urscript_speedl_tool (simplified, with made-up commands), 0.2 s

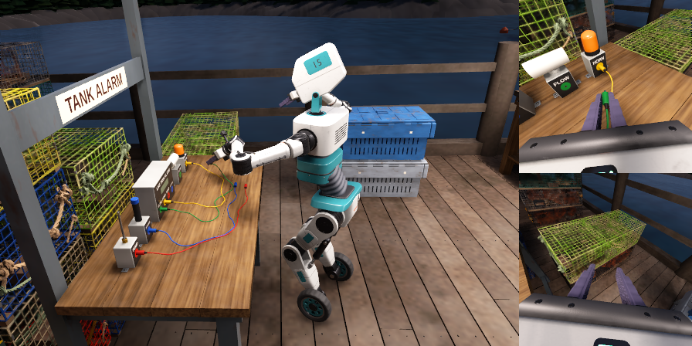R 143 643 2394, -57 58 59, 72 0 69, 50. L -306 818 1871, -65 59 47, 59 0 81, 15. Base. Camera 912, -2 43 90, 100 4 0

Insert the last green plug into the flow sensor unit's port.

right: speedl(in_tool([0.000, 0.000, 0.000, 0.00, 0.00, 0.00]), a=5)
right: rq_move(155)
left: speedl(in_tool([-0.002, -0.123, 0.041, 0.55, 0.00, -0.42]), a=5)
left: rq_move(254)
set_base([0.000, 0.000, 0.00])
